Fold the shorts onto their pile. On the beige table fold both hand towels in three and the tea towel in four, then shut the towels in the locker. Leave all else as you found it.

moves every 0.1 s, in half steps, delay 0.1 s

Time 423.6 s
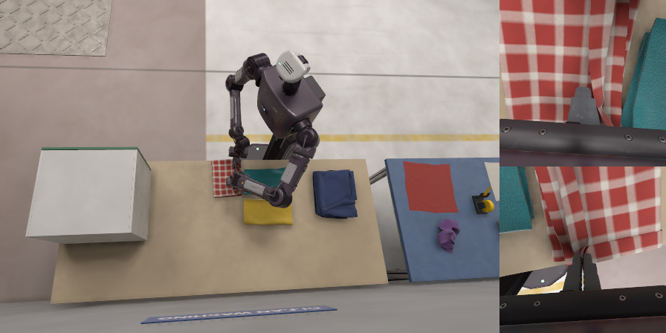C570 R525956415483598487401483502003e520881507 L524961376490599512599509505000e575845330

R511498507495504513500 L520498502499500508500
R511500509495504511500 L518498500501500508500
R511500509495504511500 L518500500501500508500
R513500507495504511500 L518500500499500510500
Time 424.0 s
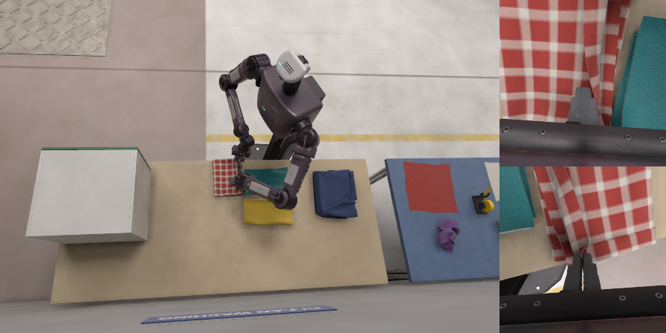C570 R527956416474595484403475506003e511878506 L528961376484598512599515505000e580845328

R511502507493504511500 L518498502499500510500
R513502507493504511500 L518498500499500510500
R511504509493504511500 L518500500499500510500
R511506509493504511500 L518500500501500510500
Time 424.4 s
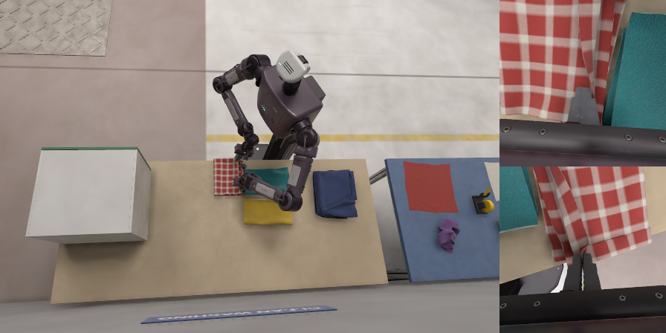C570 R530957418466592480406468511003e503874500 L531961376477597511597523505000e586844326

R511506509493502511500 L518498498501500508500
R511506509495502509500 L520498500499500508500e518492494
R509506509495504509500 L518500500499500510500
L510498501
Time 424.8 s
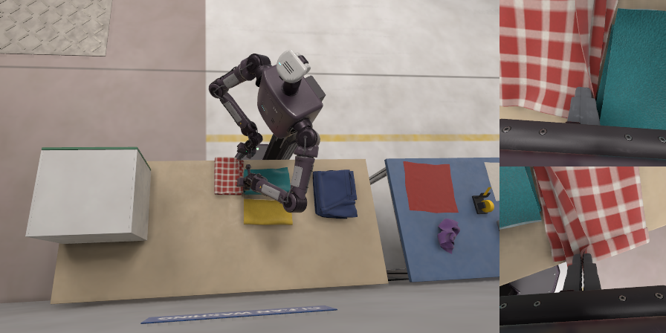C570 R532958419459588476409462514003e498870491 L535961376471595511596529505000e591843324

R502500504498500502500
hold
hold
hold
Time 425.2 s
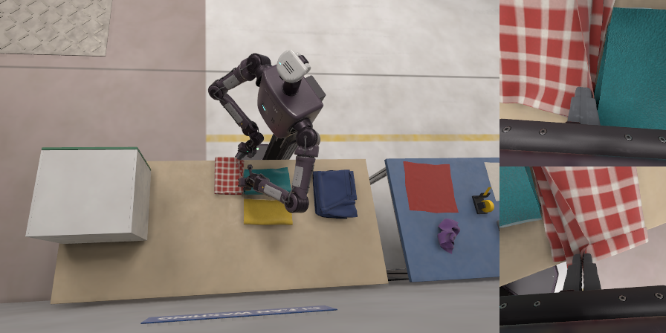C570 R532958419457587475410460516003e497870487 L536961376469594511595531505000e593843324

hold
R502500502500500500516
hold
hold
hold
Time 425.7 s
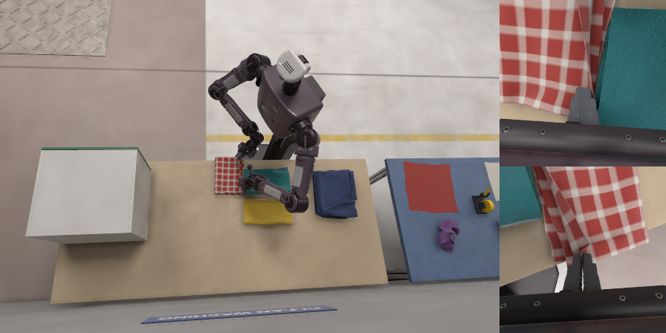C570 R532959419457587475410460515003e497870488 L536961376469594511595531505000e593843324

R500498504
hold
hold
hold
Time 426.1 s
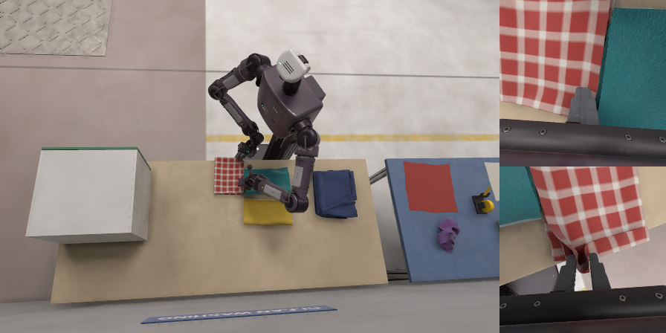C570 R532958420457587475410460516019e497870488 L536961376469594511595531505000e593843324

R502498502 L502498502
R511496505 L504492502
R519492508 L506484501
R519488510 L506478501
R515484509 L504476504
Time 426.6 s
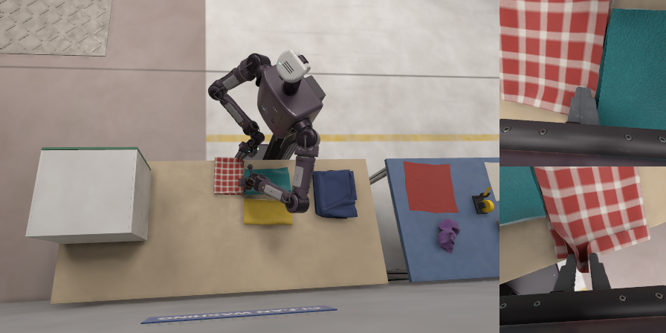C570 R534958420457587475410460515019e497870487 L537959375469594511595531505000e594842323

R509482505 L500474502500500498500
R500480504502500496500 L498472500500498496500
R490476503503498492500 L492470503499498494500
R486470503505496489503 L486468503501498492500
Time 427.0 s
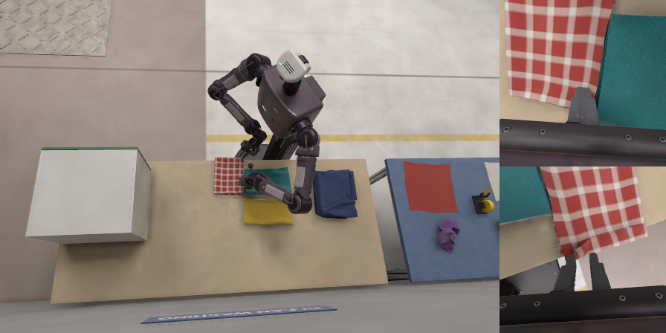C570 R536954421458588476409461515019e496869488 L537954375470595511595529505000e596839322

R480466502505496489500 L480466504501498492500
R474464502505494489504 L478464502501496492500
R472462501505494489500 L476462500501496490500
R472460501505494489503 L476462500501496490500
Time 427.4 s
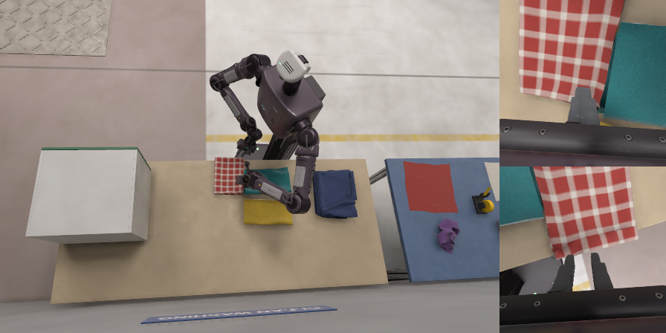C570 R531947421467592478406468510023e500870503 L533947375475596511597524508000e593836321

R470460499507494489500 L474462498501494492500e466482501
R466458497507494489500 L474460498501492494500
R464456497507494489500 L472456497501492494500
R460454498507496489505 L467454495501492492500
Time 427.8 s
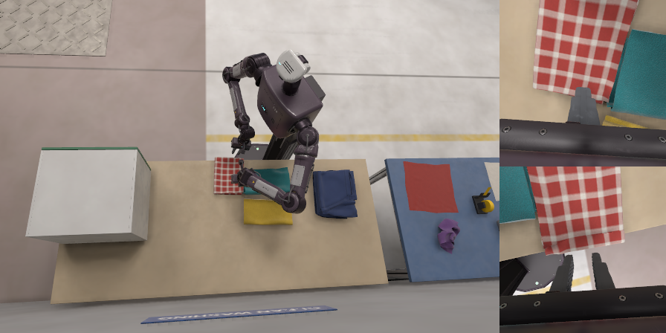C570 R525938420476595482403477504026e519877518 L527938375481598511598518513000e587833321

R455452496509496489500e633536463 L463452493501492492500
R454454498509496489500 L463454493501492492500
R470470499505498493500 L478470496
R490488499e503504488 L492488501
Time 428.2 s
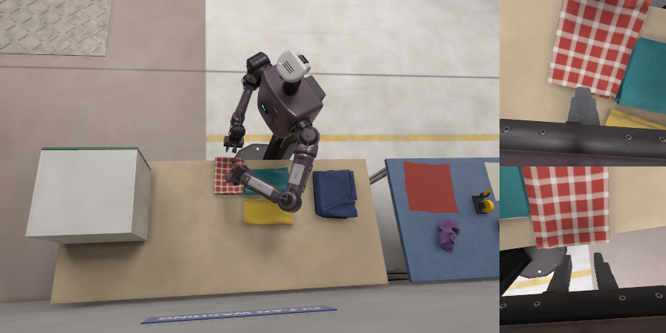C570 R515928420486598487401486498031e548884513 L519928373486598511597512519000e581829322

R498496500e477498508
Re477498508
Re480500506
R498494500500498500503e486502497 L500496502
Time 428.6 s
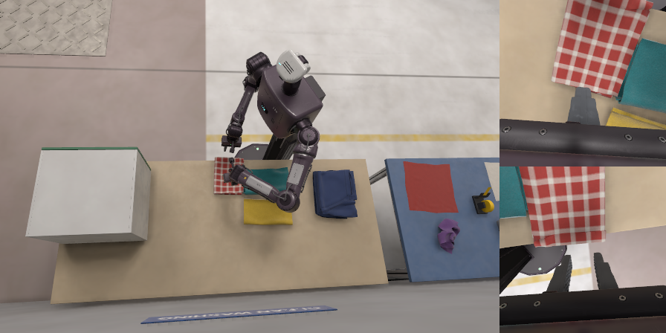C570 R514927420487598488401486498031e547884512 L518927373487598511598511519000e580828322

R480476498504496496500e509508467 L484478498500496498500
R463460495505496491500e525514441 L467460495501492494500
R474470496503498492500e518512452 L474468496
Re504506480
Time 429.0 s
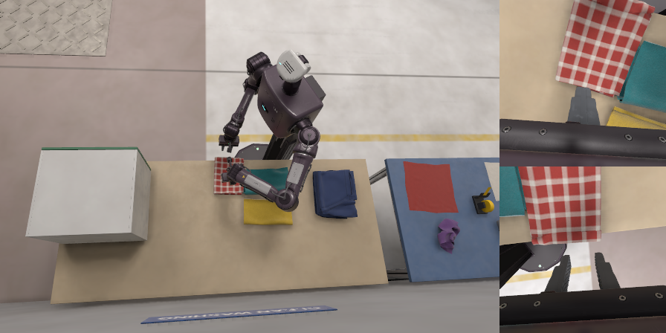C570 R510922419490599490401490495034e548886507 L514922372488599511597509522000e577826323

L502498502
R502498504
hold
hold
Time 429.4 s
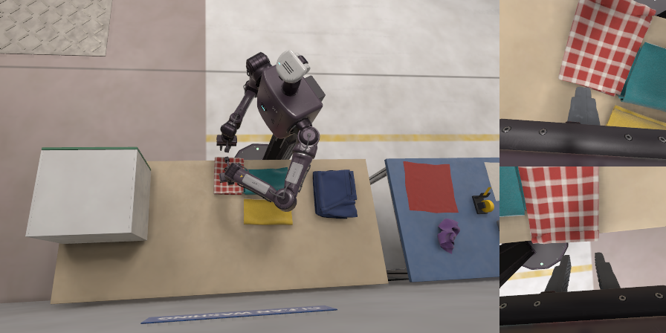C570 R508921419492599491400492495034e549886505 L513921372489599512597508523000e577826323

hold
hold
hold
R507488489490506505500 L513492491500500500510
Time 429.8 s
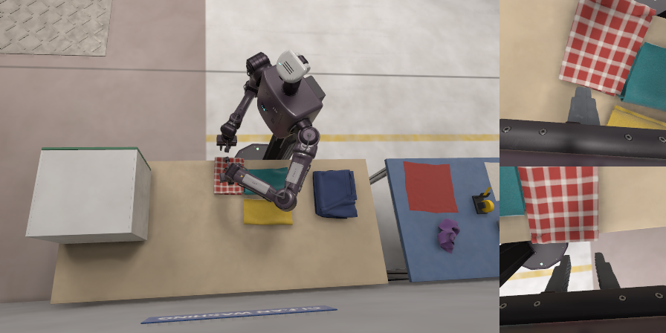C570 R508921419492599491400491495034e549886505 L513921372489599512597508523000e576826323

R512480475479512508503 L526484477500498498508
R513476471475516508500 L531480469498496498500
R511476471473516509500 L531480469498496498509
R509476469473514511500 L529482469
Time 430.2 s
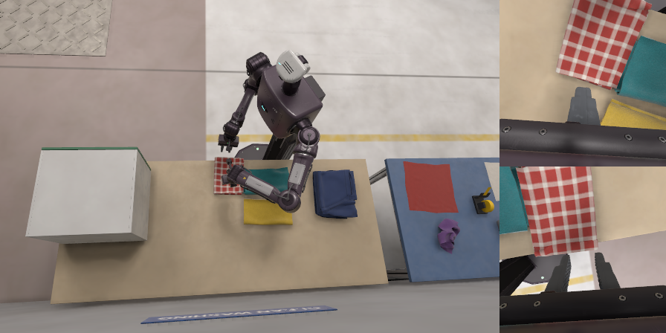C570 R510918414486597479401487504034e547886509 L517918367490599511597508524005e582824321

R509476469473516511503 L527482471500498498505
R509476469473516509500 L527482471500496496500
R511476469473514509500 L527482471500496496503
R513474469475514508500 L529482471e533480493
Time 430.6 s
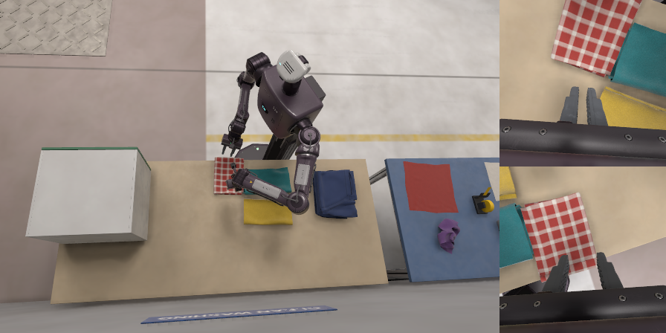C570 R512913407476590463404482519039e536883515 L524915360491599510596506526011e590822319

R513476469475514508503 L530482473500498498500e532484495
R513478471475514508500 L528482473e530490497
R513480473476514506500e384448439 L528484475498498498505
R514480475478512506500e405450411 L526484475498496498500
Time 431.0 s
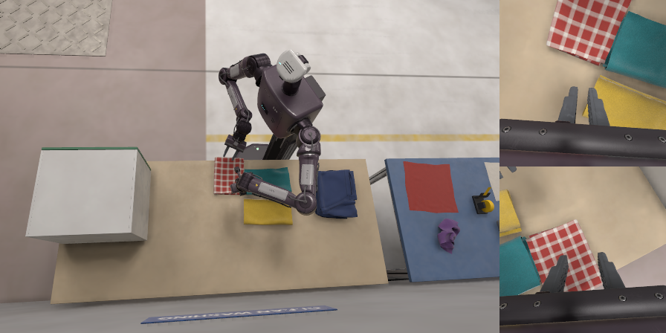C570 R514908400465579449408481534042e506872512 L530911354492599510596505528014e598818317

R518480474478512506500e414440382 L526482473500496498500
R516480476479514508500e422424353 L526484475500498498503
R514482479481512508503 L524486478500498498500
R512484481480512506500e473382316 L522486478500498498503
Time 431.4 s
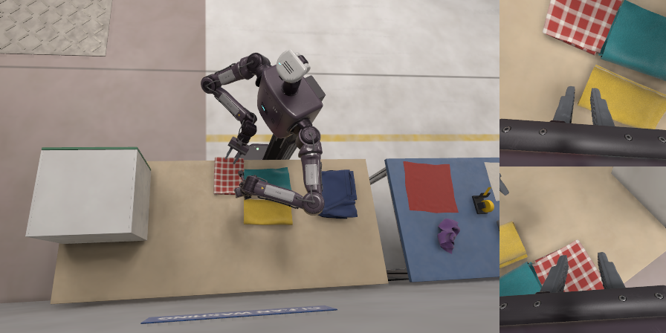C570 R516903394456568441413484546042e486858485 L535907348493599509595504530022e606816317

R510484481482512506500e503362321 L522484478500498498500
R508480481483512508500e523380365 L524484480500498498500
R510478481481514508500e521414426 L524484480498498498500
R512478481479516508500e520448458 L526482477498498498500
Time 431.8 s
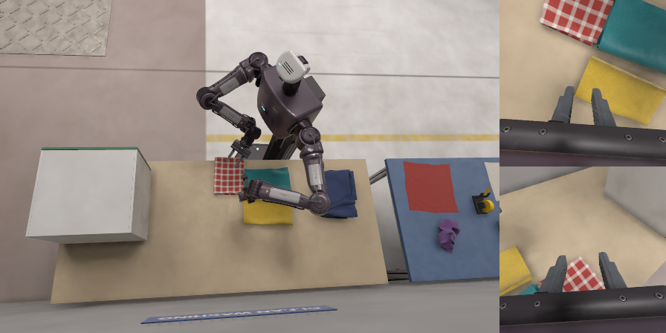C570 R517900388448556435418487555045e486829448 L540905342494599510595502532025e612815318

R512478479475516508504e528468459 L528480475500498498505
R511476473475516508500e536484456 L528482473500496498500
R511476469475516508500e539496462 L527482471500496498503
R513476471474516506500e533502467 L529482471498498496500
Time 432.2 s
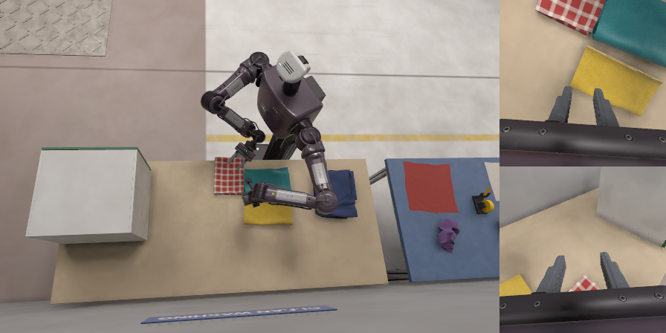C570 R519895382436539434426492566049e493819436 L546901337495600509594501534030e619814319

R512478477476514506500e528506475 L526484475498498498500
R505488489e515506491 L513488489
R502496500
L500498504500500498500
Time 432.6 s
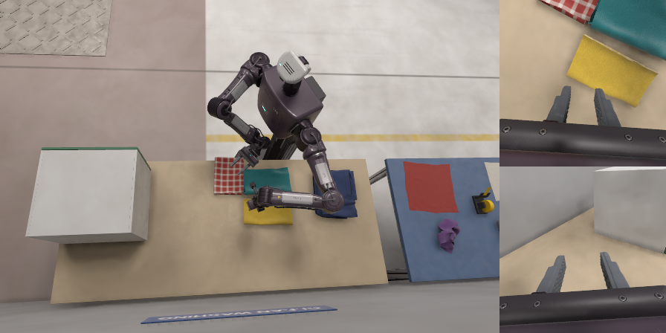C570 R522891376429526435432500574049e500819430 L551898331496600508594501535033e624813320

L500500504
hold
hold
hold
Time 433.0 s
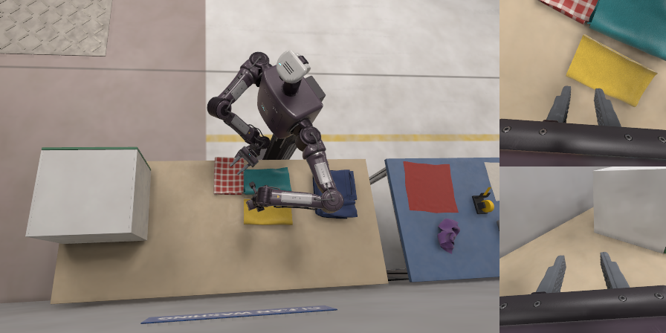C570 R521891377429526435432500574049e500819430 L551898331497600508594500535033e624813320

R502498504498500500500
R502498504 L502498504
hold
hold
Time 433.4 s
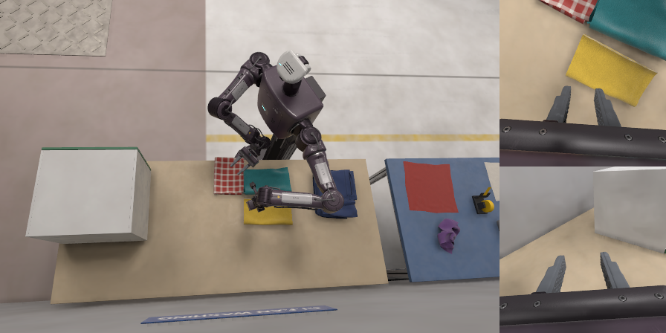C570 R522891376429526435432500574049e500819430 L551898331497600508594500535033e624813320

hold
Re491506507
Re481510514
Re478514520
Re480514520
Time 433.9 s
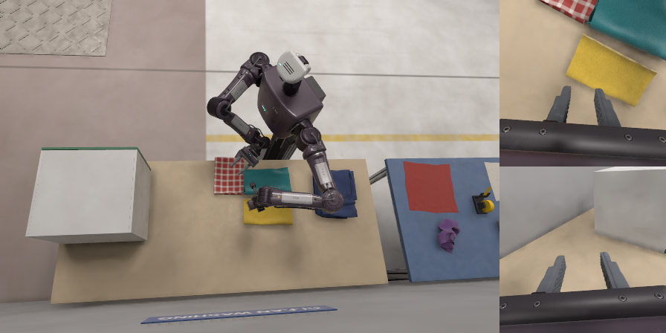C570 R522891376429526435432500574049e499820431 L551898331497600508594500535033e624813320

hold
hold
hold
hold
B501497502
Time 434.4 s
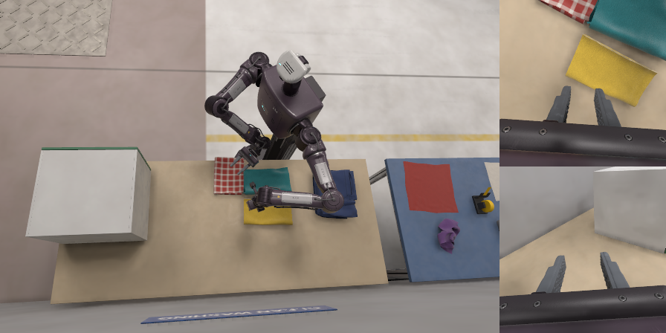C570 R522891376429526435432500574049e497821433 L551898331497600508594500535033e624813320

B502492505
B503486507
B504481509
B505477512
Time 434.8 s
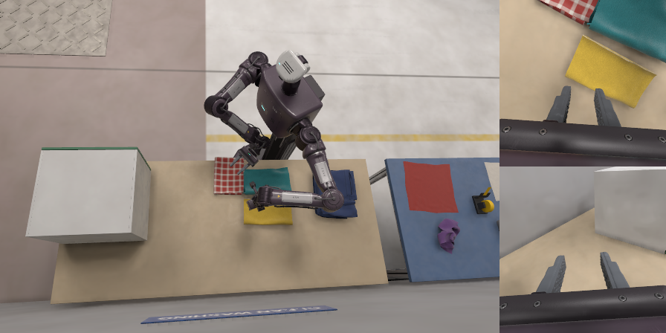C570 R521891377430526434431500573049e495821434 L551898332497600509593500536033e623813323

B506472515
B507468517
B508464520
B509460522
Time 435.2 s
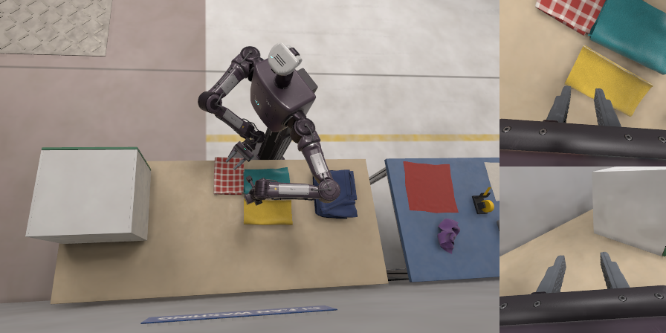C570 R515891384433526431428500570049e487821439 L547898340497600508592500540033e620813333

B510456524
B511452526
B512448527
B513445529
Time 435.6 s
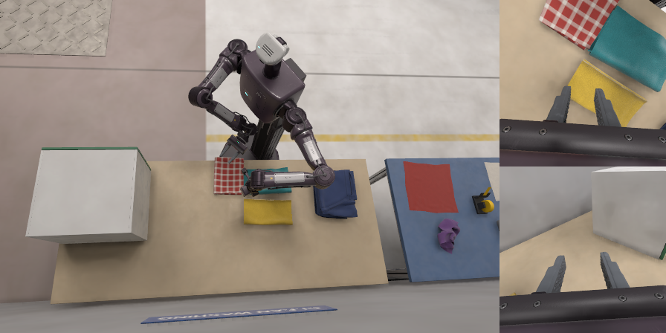C570 R507891393438526426423500564049e474821446 L542898351496600508588500547033e615813350

B514442531
B515439533
B516437534
B516435535
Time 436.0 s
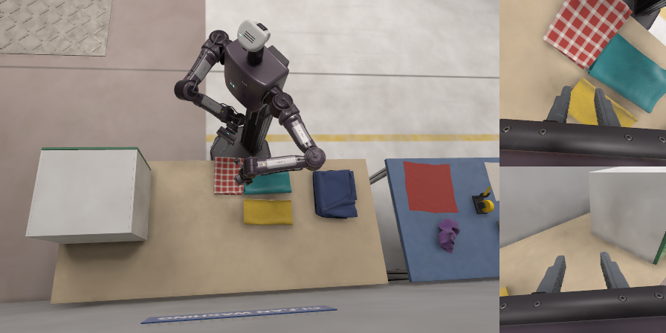C570 R494891404445526420418500557049e457821454 L533898366495600507584500555033e606813371

B516433536
B517431538
B517430538
B517429538
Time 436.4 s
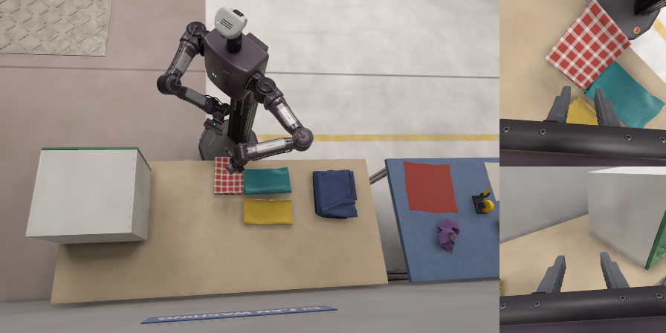C570 R478891415454526415412500547049e436821460 L521898382495600507577500564033e593813395

B518428539
B518428539
B518428539
B518429538
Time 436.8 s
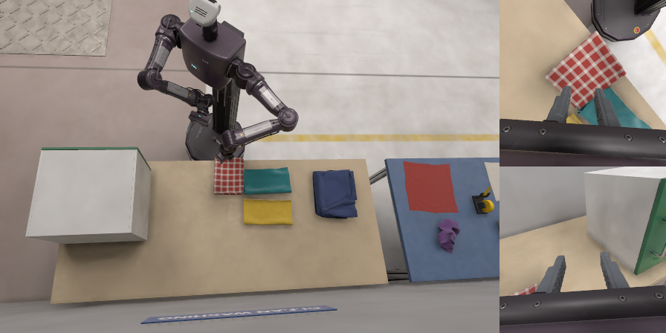C570 R460891425465526410407500536049e412821465 L506898397494600506569500573033e576813419

L500498502 B518429538
B517430538
B516432537
B516434536
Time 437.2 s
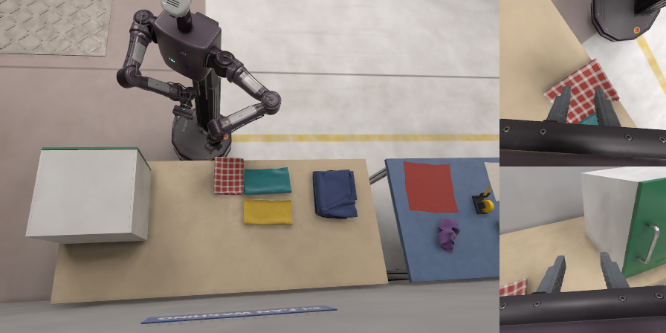C570 R441891432476526407403500525049e389821466 L490898410493600506560500580033e557813440

B516435535
B515437534
B514440532
B514443531
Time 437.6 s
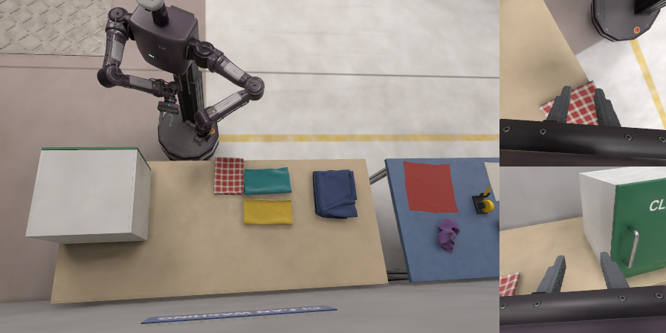C570 R423891437486526404401500515049e367821465 L474898420493600505551500586033e537813458

B513445530
B512449528
B511453525
B510456523
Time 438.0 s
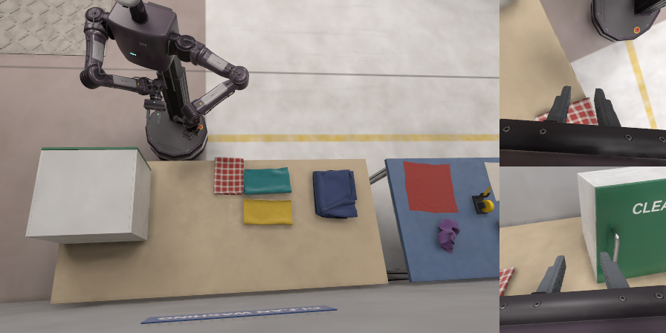C570 R407891440495526404400500505049e349821463 L460898427492600504543500590033e520813471

B509460521
B508464519
B507469517
B506473515
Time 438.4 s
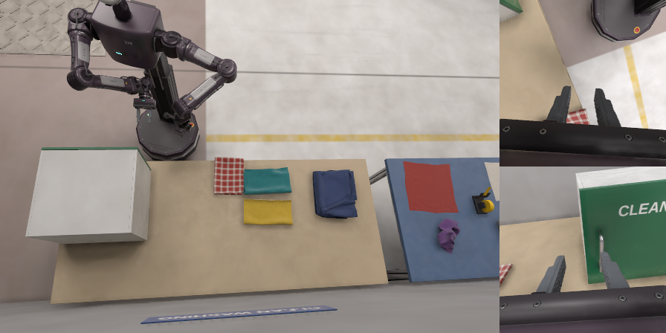C570 R395891441501526403400500499049e336821460 L448898432492600503537500593033e506813479

B505478512
B504483509
B503488507
B502492505
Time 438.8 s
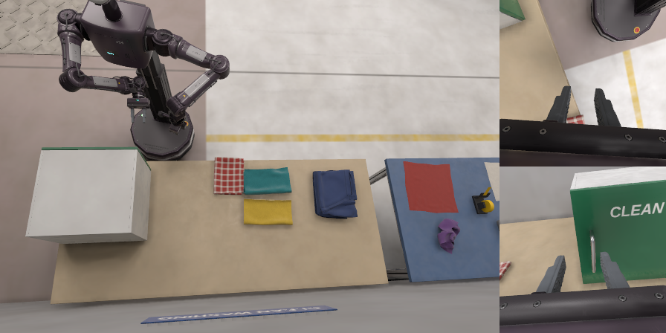C570 R388891441505526404400500495049e329821458 L442898434492600503533500594033e498813483

hold
hold
hold
R498502502 L498502502
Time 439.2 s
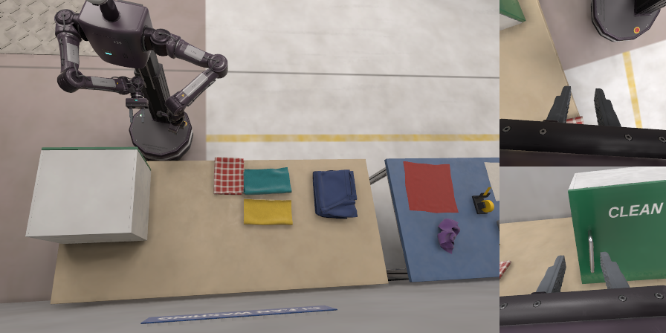C570 R387891441506526404400500494049e328821457 L441898434492600503532500595033e496813484

R496514502e496518500 L496514502e497516494
R496532502e496536500 L496530502e498534496
R496544502e498546500 L496542502e498540496
R498548502e500548500 L498548502e498542496
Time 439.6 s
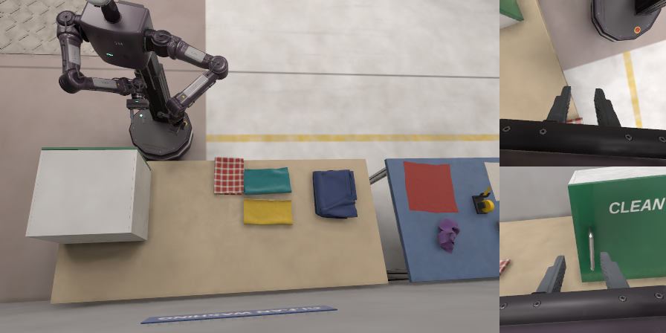C570 R388895441506526404400500494049e328825457 L441902435492600503532500595033e496817484

R498544504e500546500 L500544502e500542498
R498542504e498544500 L500542504e500542498
R498536502e496540500 L498534504e500538498
R498532502e496538498 L498532504e498536496
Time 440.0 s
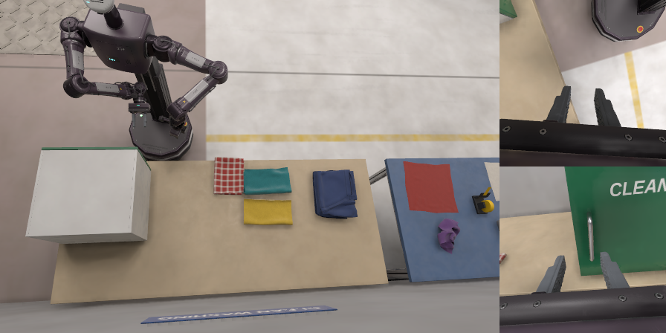C570 R388905441506526404400500494049e328834457 L441912434492600503532500595033e496826484

R496530502e494538499 L498528502e500538498
R496520502e492530499 L498520502e500534498
R498506502
hold
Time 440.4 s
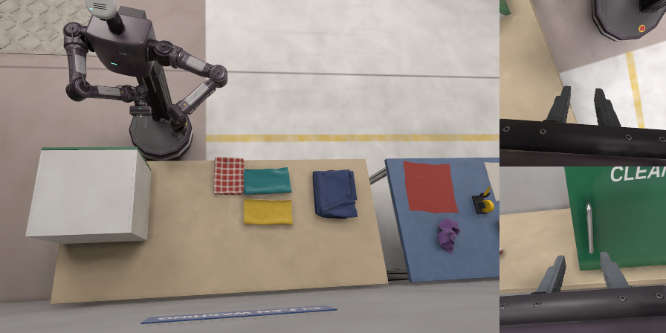C570 R387912441506526404400500494049e328842457 L441919434492600503532500595033e496834484

hold
hold
hold
R494506476e470512499
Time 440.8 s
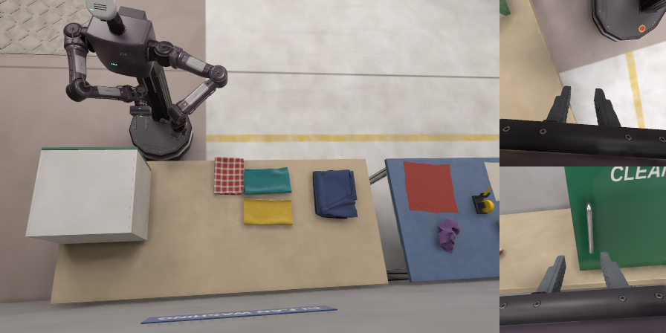C570 R387912441506526404400500494049e328842457 L441919435492600503532500595033e496834484

R490514453500502500497e451520495
R485516443e450520499
R487514447e460514500
R490512453500500500500
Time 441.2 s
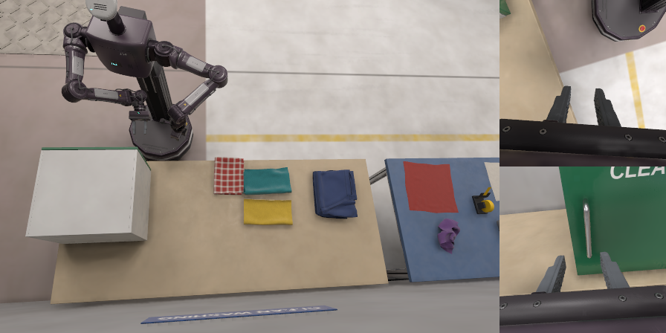C570 R386914432504526404400500495049e320845457 L441919434492600503532500595033e496834484

R492512457
R494510460500502500500
R497510464
R495510468
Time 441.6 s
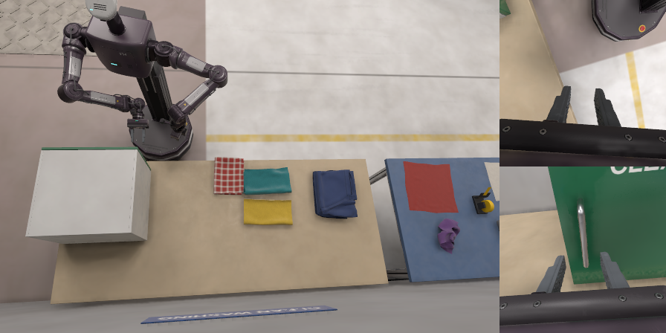C570 R385917421504526403400500496049e316847457 L441919435492600503532500595033e496834484

R495508468
R497506470
R498506474
R498506476
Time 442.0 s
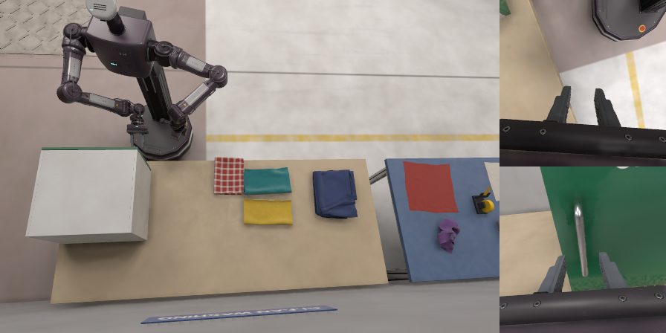C570 R384919414503526403400500497046e313849457 L441919434492600503532500595033e496834484

R498506476
R498504478
R498504482
R503504486
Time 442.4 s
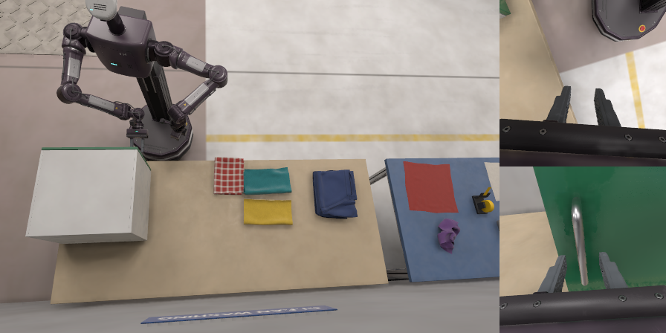C570 R384921408503526403400500497046e312851458 L441919434492600503532500595033e496834484

R503502488
R501500494
hold
hold
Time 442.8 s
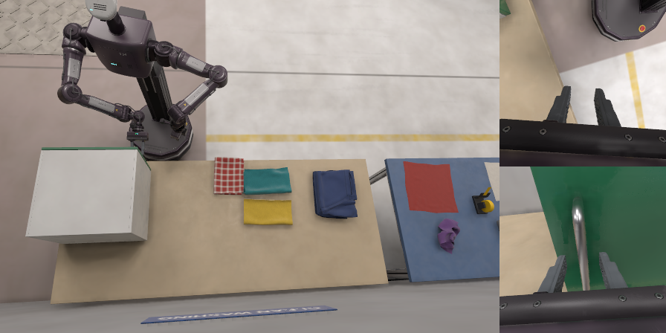C570 R385922405503526403400500497046e312853458 L441919434492600503532500595033e496834484

hold
hold
R496498502
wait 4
R498498502e498518504
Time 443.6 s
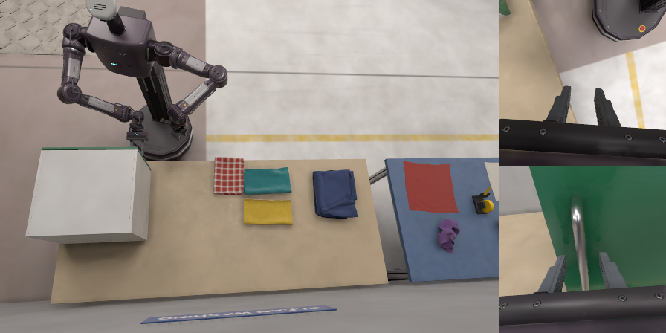C570 R385922405503526404400500496046e312852458 L441919434492600503532500595033e496834484

Re497530508
Re499536510
Re499536512
Re498542516
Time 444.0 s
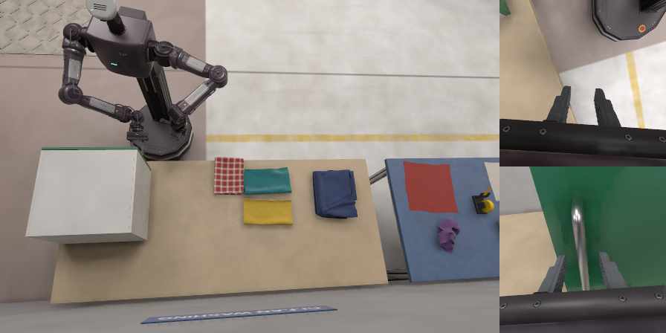C570 R385922405503526404400500496046e311857460 L441919434492600503532500595033e496834484

Re496548520
Re496552524
Re495556529
Re493562535
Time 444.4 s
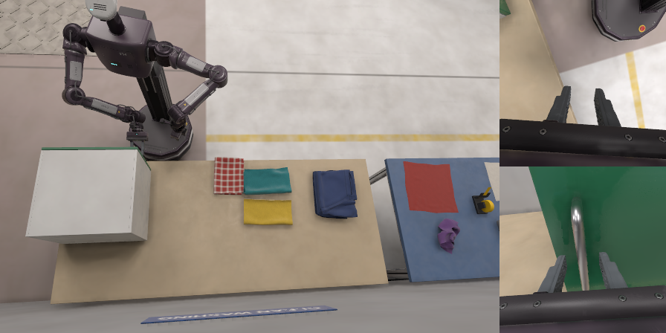C570 R385922405504527404400500496046e311866464 L441919434492600503532500595033e496834484

Re490564541
Re490566547
Re493566553
Re497564558
